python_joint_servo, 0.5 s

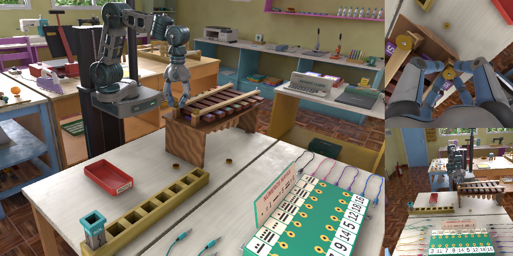R joints 63 -75 12 95 0 73 -162, 501 -70 256, 0 0 -100, -99 10 0, 35, tips 0 -27 157, 27 0 157, 0 27 157, -27 0 158. Torso joints 567. Base. Camera 1201 -846 642, -56 71 -44, 77 63 5
arm.servo_j([1.100, -1.310, 0.208, 1.662, 0.003, 1.271, -2.829])
arm.gripper.move(0.035)
arm.move_thumb(0.000, -0.027, 0.157)
arm.move_index(0.027, 0.000, 0.157)
arm.move_middle(0.000, 0.027, 0.157)
arm.move_ring(-0.027, 0.000, 0.158)
torso.move(0.567)
base.move(0.000, 0.000, 0.000)

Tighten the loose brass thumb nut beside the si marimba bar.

arm.servo_j([1.101, -1.311, 0.206, 1.663, 0.005, 1.271, -2.884])
arm.gripper.move(0.026)
arm.move_thumb(0.000, -0.023, 0.157)
arm.move_index(0.022, 0.000, 0.157)
arm.move_middle(0.000, 0.022, 0.157)
arm.move_ring(-0.022, 0.000, 0.158)
